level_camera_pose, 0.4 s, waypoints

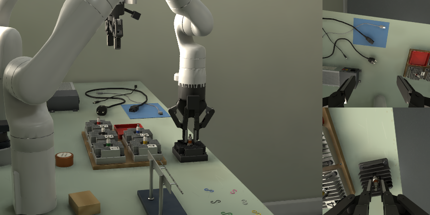R 88 441 1444, 0 100 0, 100 0 4, 18. L -163 251 1877, 0 100 0, 35 0 -94, 85. Camera 511, 0 25 97, 100 -1 0
R522610611500600500600500504018 L459563719500600500535500406085

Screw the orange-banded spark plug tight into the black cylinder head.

R522611611500600500585500553018
